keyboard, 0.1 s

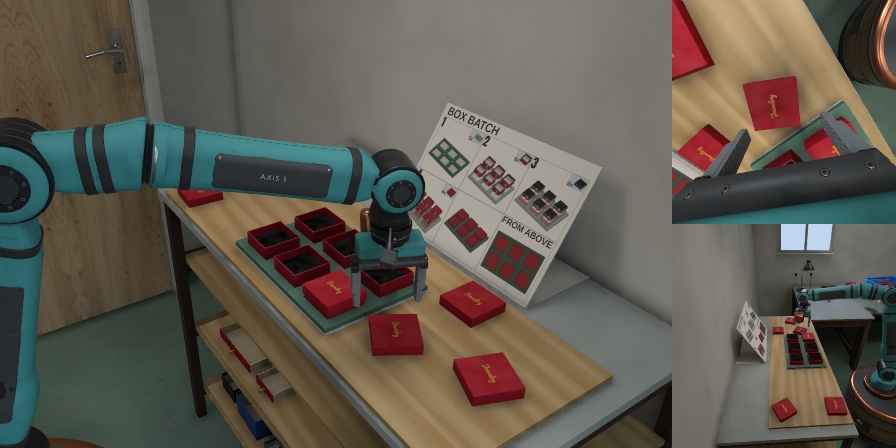R 89 682 923, 0 100 1, -99 0 -12, 98. Camera 780, 0 50 86, 100 0 0

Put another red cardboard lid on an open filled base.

> d1 f4 s1
